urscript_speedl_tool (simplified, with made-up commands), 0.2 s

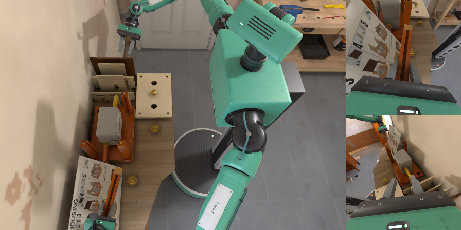R -200 918 809, -24 53 -81, -96 0 29, 41. L -230 1081 85, 8 68 73, 98 7 -17, 31. Base. Camera 1283, 4 90 44, 100 -5 0

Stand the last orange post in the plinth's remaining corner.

right: speedl(in_tool([0.000, 0.000, 0.000, 0.00, 0.00, 0.00]), a=5)
right: rq_move(161)
left: speedl(in_tool([0.205, -0.120, -0.011, -0.08, -0.06, 0.15]), a=5)
left: rq_move(255)
set_base([0.000, 0.000, 0.00])
